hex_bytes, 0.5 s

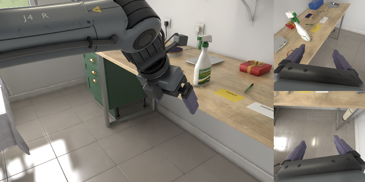R 86 274 488, 41 84 37, 73 -5 -68, 94. L 21 277 1040, 79 58 -20, -45 33 -83, 94. Base. Camera 518, -2 44 90, 100 4 0

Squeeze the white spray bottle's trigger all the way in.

80080080080080080000080080080080080080000074ABA1466
